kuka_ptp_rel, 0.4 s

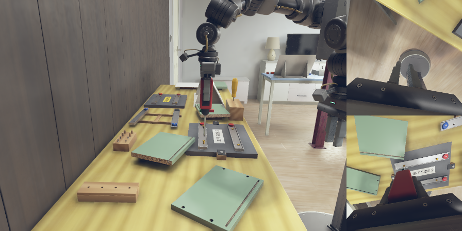R joints 100 -5 -126 51 -66 30 -13, 650 -81 205, 0 0 -100, -31 -95 0, 42. L joints 96 30 -120 129 -66 -13 0, 386 216 133, 0 0 -100, -9 -100 0, 20. Torso joints 794. Base. Camera 952 724 396, -21 -93 -30, -98 22 0

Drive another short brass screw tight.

R: PTP_REL {A1 -1.10, A2 -0.23, A3 -0.37, A4 -0.76, A5 0.64, A6 -0.39, A7 -0.12}
R: GRIP(32.2)
